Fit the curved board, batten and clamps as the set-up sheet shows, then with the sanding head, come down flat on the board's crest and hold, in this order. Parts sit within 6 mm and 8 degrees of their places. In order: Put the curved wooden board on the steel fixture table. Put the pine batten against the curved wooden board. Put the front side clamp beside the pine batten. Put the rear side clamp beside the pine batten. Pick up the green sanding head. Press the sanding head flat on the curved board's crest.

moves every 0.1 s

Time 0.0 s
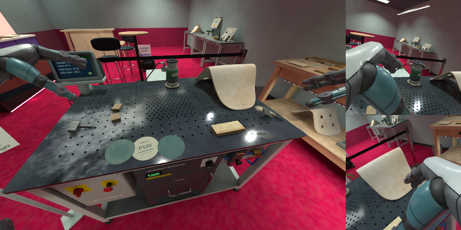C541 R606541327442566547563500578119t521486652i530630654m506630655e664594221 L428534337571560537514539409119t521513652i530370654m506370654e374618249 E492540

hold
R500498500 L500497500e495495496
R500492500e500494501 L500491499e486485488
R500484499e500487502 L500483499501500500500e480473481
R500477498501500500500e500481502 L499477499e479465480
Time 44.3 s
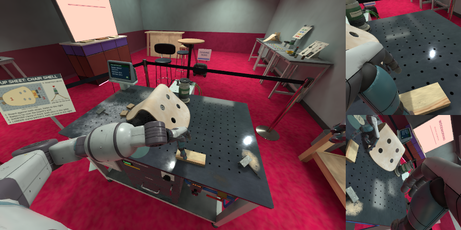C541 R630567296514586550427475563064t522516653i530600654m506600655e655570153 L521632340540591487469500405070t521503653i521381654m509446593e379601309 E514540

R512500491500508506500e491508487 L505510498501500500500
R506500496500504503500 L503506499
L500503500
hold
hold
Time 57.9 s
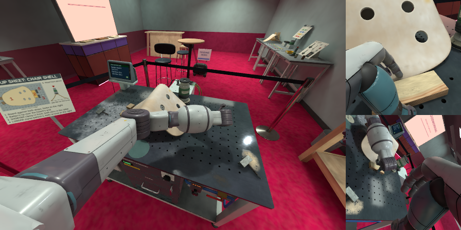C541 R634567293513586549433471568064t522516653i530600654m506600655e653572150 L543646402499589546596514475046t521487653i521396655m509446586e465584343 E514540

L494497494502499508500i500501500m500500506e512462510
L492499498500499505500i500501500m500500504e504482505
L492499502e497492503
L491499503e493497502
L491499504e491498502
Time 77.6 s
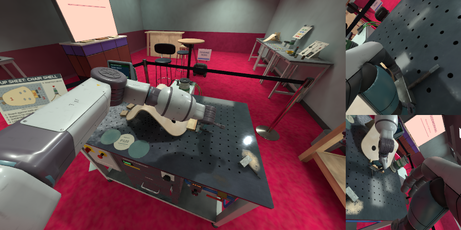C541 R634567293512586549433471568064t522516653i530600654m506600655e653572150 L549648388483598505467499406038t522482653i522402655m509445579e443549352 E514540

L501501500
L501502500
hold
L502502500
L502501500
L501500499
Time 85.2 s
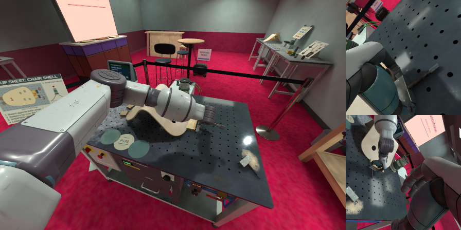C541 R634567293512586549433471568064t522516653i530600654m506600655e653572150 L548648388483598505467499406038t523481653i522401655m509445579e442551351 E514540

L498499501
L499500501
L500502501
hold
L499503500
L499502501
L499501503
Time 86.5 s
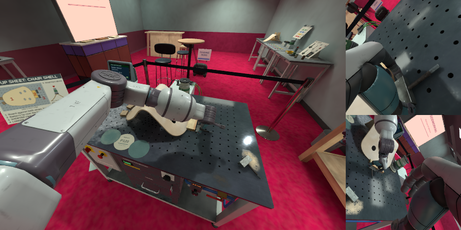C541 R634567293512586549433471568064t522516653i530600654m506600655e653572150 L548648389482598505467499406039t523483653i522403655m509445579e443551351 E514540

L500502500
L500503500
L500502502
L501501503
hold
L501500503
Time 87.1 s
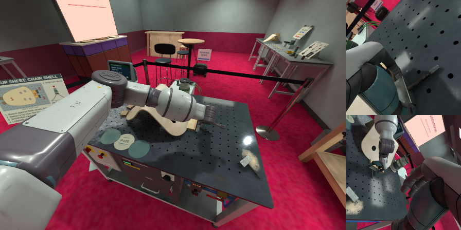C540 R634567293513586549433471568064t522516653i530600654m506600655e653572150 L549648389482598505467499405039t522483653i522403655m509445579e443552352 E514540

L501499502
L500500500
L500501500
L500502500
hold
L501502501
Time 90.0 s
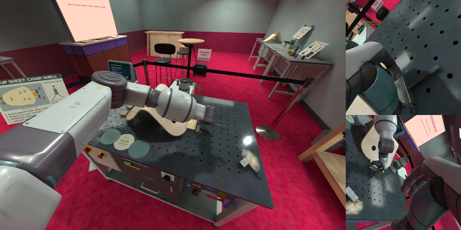C541 R634567293512586549433471568064t522516653i530600654m506600655e653572150 L549648388482598505468499405038t521482653i521403655m509445579e443552351 E514540

L501502499
L502502498
L501500496t505473495i503524495
L502500496
L502501499
L502501500
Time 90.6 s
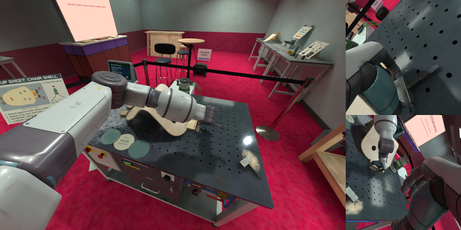C541 R634567293513586549433471568064t522516653i530600654m506600655e653572150 L549648388482598505468499405038t521481653i521401654m509445579e443553351 E514540

L501502500
hold
L501502500
hold
L501503500499501500500
hold
L500504500499501501500
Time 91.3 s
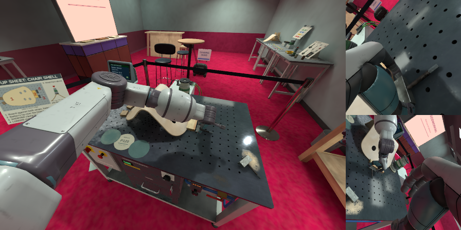C540 R634567293513586549433471568064t522516653i530600654m506600655e653572150 L549648389482598504467498406038t522482653i521402654m509445579e443553351 E514540

L500505500499501501500
L500505500499501501500
L500504500
L501503500
hold
L501502500
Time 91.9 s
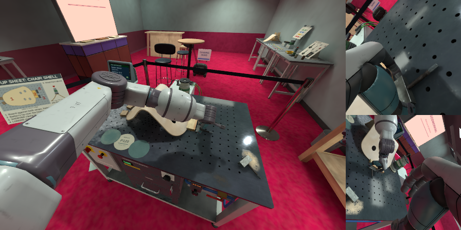C541 R634567293513586549433471568064t522516653i530600654m506600655e653572150 L549648388481598504465497406038t522482653i521402654m509445579e443552351 E514540

hold
L500501500t502474496
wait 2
L501502499
L502501498
L501500497
L500500496
hold
L501501497
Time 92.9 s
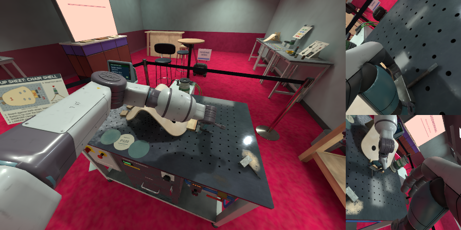C541 R634567293512587549433471568064t522516653i530600654m506600655e653572149 L548648388481598504466497406037t522480653i521400654m509445579e442552351 E514540

hold
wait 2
Lt501485498i502518498
Lt500496500i500504500
Lt500501500i500499500
hold
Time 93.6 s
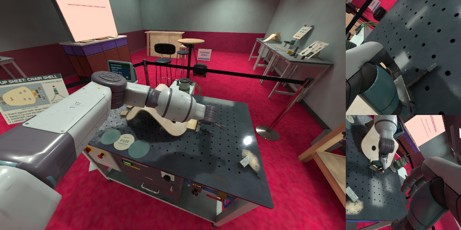C541 R634567293512586549433471568064t522516653i530600654m506600655e653572150 L549648388481598504466497406040t521481653i520397654m509445579e443553351 E514540

Lt500501500
L500500499t500502500i500501500
L500497499t500504500i500498500
L500493500t500509500i501495500m500501505
L501486500i501495501m500502509
L501480500m500502509
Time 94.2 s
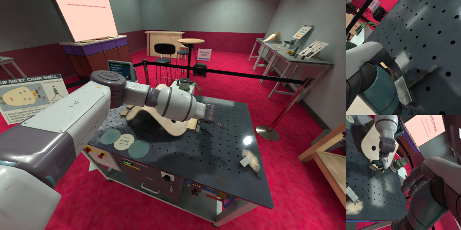C541 R634567293512586549433471568064t522516653i530600654m506600655e653572150 L549645387481598504465497406049t521489653i521392654m509446584e442551351 E514540

L502473499i500501500m500500508e499483501
L502471499i500503500m500499505e499480501
L503473499
L502483499m500499502
L501491500m500500501
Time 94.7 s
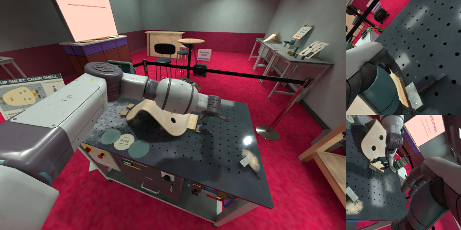C541 R634567293512586549433471568064t522516653i530600654m506600655e653572150 L550633387481598504465497406051t521490653i521393655m509446592e441544352 E514540

hold
hold
hold
hold
L505498493500502501500t500504500i500496500
L511496485501504501500t500508500i500493500
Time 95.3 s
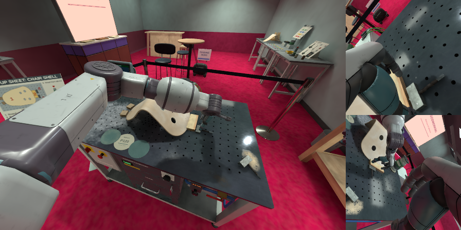C541 R634567293513586549433471568064t522516653i530600654m506600655e653572150 L551632385481598504464497407053t521492653i521391655m509446593e442544352 E514540

L521492473502507502500t500510500i500490500e516493501
L528489464502510502500t500511500i500490500e523490500
L534487457502512503500t500511500e529489500
L536487454503512503500i500495500e532490499
L537491452503512503500i500496500e536493499
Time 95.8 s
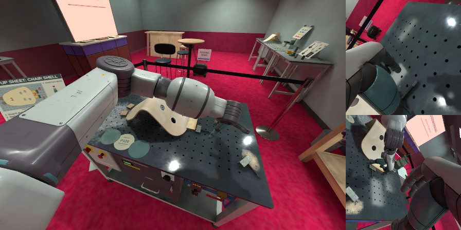C541 R634567293513587548433471568064t522516653i530600654m506600655e653572150 L566627366478597512448499415076t521508653i521378655m509446593e453540352 E514540

L537490453503512503500e538492497
L537492453502512503500e539493496
L537494452502512503500e541494494
L537497452502513503500e542497492
L537499452503513503500e543498490
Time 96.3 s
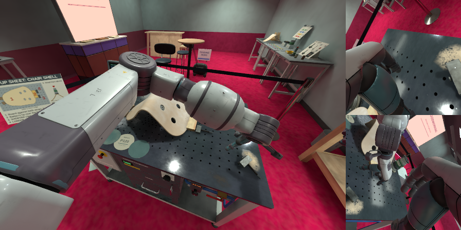C541 R634567293513587549433471568064t522516653i530600654m506600655e653572150 L585623343477595522430500428076t521509653i521378655m509446593e473537349 E514540

L537501452503512503500e543499489
L536504452502512503500e543505488
L535506455502512503500e536526489
L531509461502511502500e527547490
L520516473502508501500e515554492
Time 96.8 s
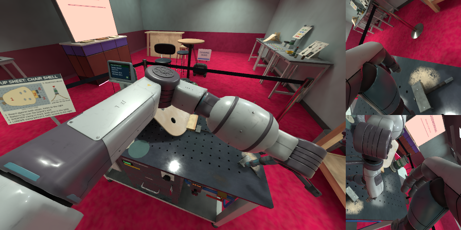C540 R634567293512587549433471568064t522516653i530600654m506600655e653572150 L601626322477593530418499443076t521509653i521378655m509446593e493545344 E514540

L510519487501505501500e505546494
L502518498e497535497
L499515503e494526499
L498509503e494514500
hold
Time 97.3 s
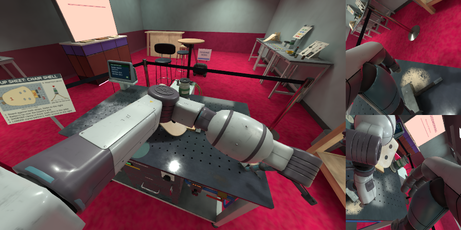C541 R634567293513586549433471568064t522516653i530600654m506600655e653572150 L603633321478592532416498446076t521509653i521378655m509446593e493562342 E514540

hold
hold
hold
L498504503t500497500i500501500e496508500
L497509506t500493500i500505500e492517500
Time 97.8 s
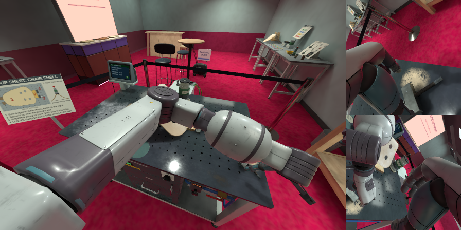C541 R634567293512586549433471568064t522516653i530600654m506600655e653572150 L602634321478592532416498446073t521506654i521381656m509446593e492562342 E514540

L495516509501501500500t500491500i500507499e487525500
L494518511t500490500i500505499e487521500
L494519509t500490500i500503498
L495516507t500489500i500504499
L497513505t500490500i500507500
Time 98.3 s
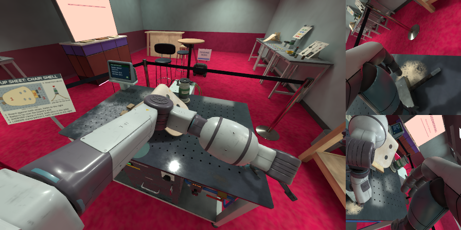C541 R634567293512586549433471568064t522516653i530600654m506600655e653572150 L600642325478592533415499447052t521490654i521390655m509446593e487571342 E514540

L498510504t500490500i500509500
L499506502t500503500i500510500
Lt500498500i500501500
Lt501488499i502510500m500500497
Lt501476498i502518499m500501496
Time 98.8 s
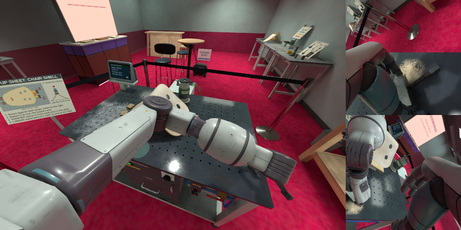C541 R634567293512586549433471568064t522516653i530600654m506600655e653572150 L599644326478592533415499447046t521488653i522396655m509446591e486573342 E514540

Lt501475497i502522498m500500496
Lt501473497i502525497m500500496
Li503526497m500500496
Lm500500496
Li503525497m500500496
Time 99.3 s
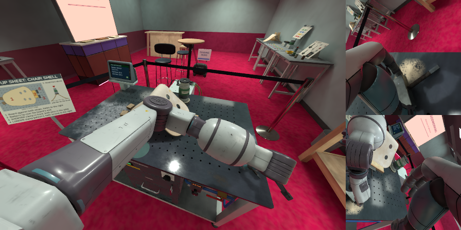C541 R634567293512586549433471568064t522516653i530600654m506600655e653572150 L599644326478592533415499447045t521487653i521397655m509446585e486573342 E514540

hold
Lm500500496
hold
hold
L500495500m500499498
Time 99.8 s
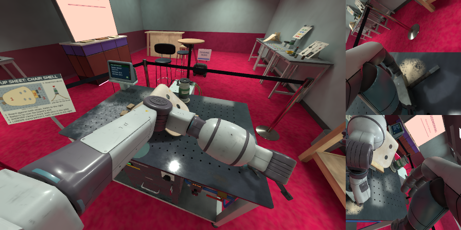C541 R634567293512586549433471568064t522516653i530600654m506600655e653572150 L599644326478592533415499447045t521487653i522397655m509446580e486573342 E514540

L500489501
L499480502e498488504
L498474504499499499500e496484505
L493472513499497499500
L488475525499494498500
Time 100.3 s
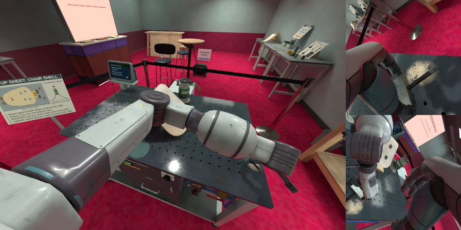C541 R634567293512586549433471568064t522516653i530600654m506600655e653572150 L598634330479592532417500445045t521487653i522397655m509445579e484568344 E514540

L481483538498492498500
L478487547497490497500e470494510
L476490552497489497500e469493509
L476491552498489497500e470495507
L476492551498489497500e471497505
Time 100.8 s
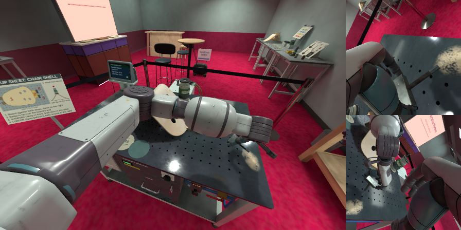C541 R634567293512586549433471568064t522516653i530600654m506600655e653572150 L587628353478595524428501431045t521487653i522397655m509445579e470565348 E514540

L475495551498489497500e473498504
L475496551498489497500e475499504
L476497552498489497500e477499503
L476499552498489497500e479501502
L475501552498489497500e481500501
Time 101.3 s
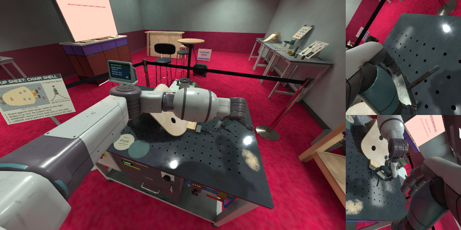C541 R634567293512586549433471568064t522516653i530600654m506600655e653572149 L574627379479597515443501418045t521487653i522397655m509445579e457564349 E514540

L475504551498489497500e483502500
L475504551498488497500e485502500
L476505551498489496500e488503500
L476507550498489497500e490504499
L477509547499490497500e493505499
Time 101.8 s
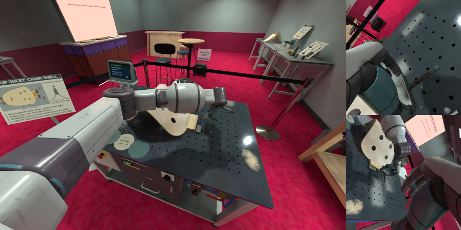C541 R634567293513586549433471568064t522516653i530600654m506600655e653572150 L562631404482598507460499408045t521487653i522397655m509445579e450566349 E514540

L480511541499491497500e496505499
L486518528499494498500e499508498
L492518517500496499500e501509498
L498516506t502473496m500499500e502509498
L500512501e501507499
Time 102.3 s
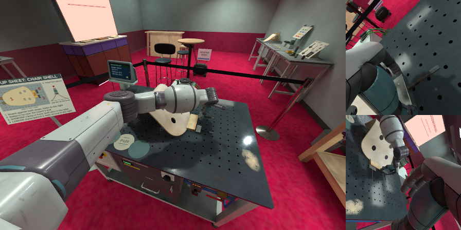C541 R634567293512587549433471568064t522516653i530600654m506600655e653572149 L557639415484599504468498405046t521486653i522397655m509444579e450570348 E514540

L501505499e500503499
Le500500499
hold
hold
hold
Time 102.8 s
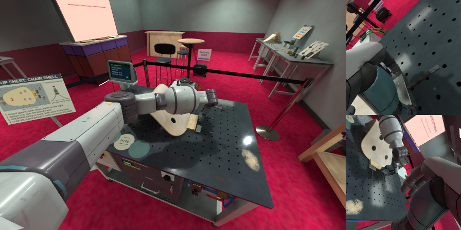C541 R634567293512587549433471568064t522516653i530600654m506600655e653572150 L557641415484599504468499405046t521486653i522396655m509444579e450571348 E514540

L500499500
L500499500
L500501500500500499500
L501503499
L501504499
L501505499
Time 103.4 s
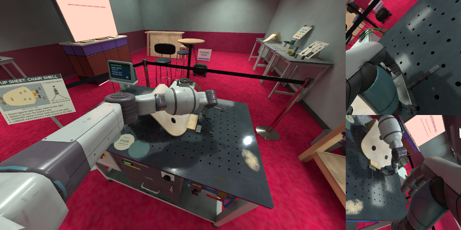C541 R634567293512587549433471568064t522516653i530600654m506600655e653572150 L557642415485599504468499405046t521486653i522396655m509444579e450572348 E514540

L501505499
L500505499
L500504500500500499500
L499505500
L499507500
